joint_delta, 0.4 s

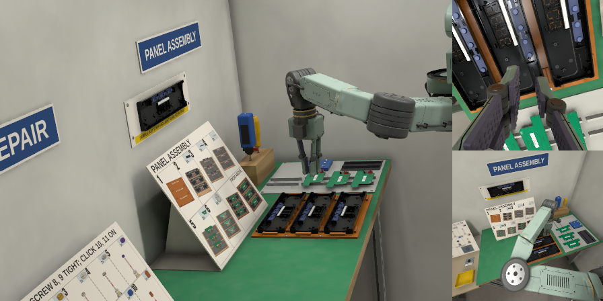R joints -82 101 77 122 73 95 59, 599 127 110, 0 0 -100, 98 -19 0, 18. Torso joints 600. Base. Camera -59 1842 694, 45 -85 -27, -89 -44 -13

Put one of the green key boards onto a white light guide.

R595492514509514492574500 B500500500
